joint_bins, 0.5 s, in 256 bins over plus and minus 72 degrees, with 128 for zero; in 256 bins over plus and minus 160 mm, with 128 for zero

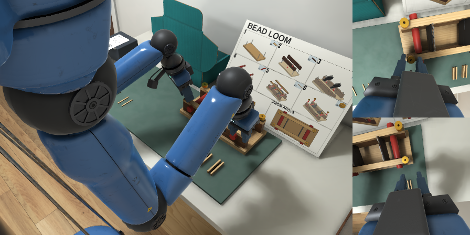R joints 0 6 120 0 -107 0, 505 -215 132, 33 0 -95, 0 -100 0, 30. L joints -21 16 100 0 -97 1, 555 34 100, 31 -12 -94, -35 -94 0, 30. Torso joints 720. Base. Camera -16 -481 734, 51 51 -69, 70 -72 -1

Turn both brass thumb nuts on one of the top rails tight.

128 127 127 128 129 128 82 128 128 127 128 129 128 80 142 128 128 128
